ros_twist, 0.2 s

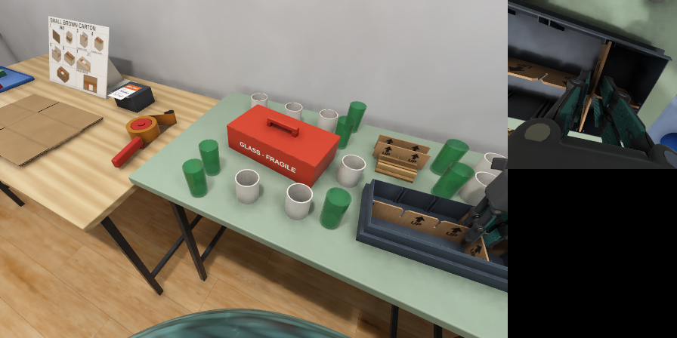R 503 -358 59, 0 0 -100, -13 -99 0, 18. Base. Camera 129 21 498, 69 19 -70, 26 -96 0

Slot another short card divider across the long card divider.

twist: {linear: {x: 0.001, y: 0.000, z: 0.082}, angular: {x: 0.00, y: 0.00, z: 0.00}}
gripper: {position: 0.018}
cmd_vel: {linear: {x: 0.000, y: 0.000}, angular: {z: 0.00}}
